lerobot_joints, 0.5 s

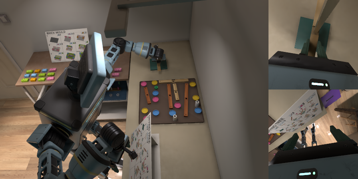R joints 143 42 -87 104 -63 106 -114, 431 -199 403, 0 0 -100, 0 -100 0, 110. L joints 130 102 -124 86 -126 80 107, 249 789 83, -23 51 -83, 92 39 -1, 25. Torso joints 429. Base. Camera 727 -471 1274, -35 56 -75, 91 39 -12
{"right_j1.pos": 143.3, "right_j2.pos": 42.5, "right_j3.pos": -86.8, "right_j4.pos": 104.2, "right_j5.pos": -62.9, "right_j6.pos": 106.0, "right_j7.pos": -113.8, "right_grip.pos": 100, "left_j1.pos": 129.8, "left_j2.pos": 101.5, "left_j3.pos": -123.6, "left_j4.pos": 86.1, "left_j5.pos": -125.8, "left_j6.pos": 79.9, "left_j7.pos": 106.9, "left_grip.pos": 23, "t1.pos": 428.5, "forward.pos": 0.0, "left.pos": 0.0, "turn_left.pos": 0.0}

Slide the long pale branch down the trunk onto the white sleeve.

{"right_j1.pos": 143.2, "right_j2.pos": 42.5, "right_j3.pos": -86.8, "right_j4.pos": 104.1, "right_j5.pos": -62.9, "right_j6.pos": 106.0, "right_j7.pos": -113.8, "right_grip.pos": 100, "left_j1.pos": 129.6, "left_j2.pos": 101.1, "left_j3.pos": -123.8, "left_j4.pos": 85.5, "left_j5.pos": -125.2, "left_j6.pos": 80.1, "left_j7.pos": 107.0, "left_grip.pos": 39, "t1.pos": 428.6, "forward.pos": 0.0, "left.pos": 0.0, "turn_left.pos": 0.0}
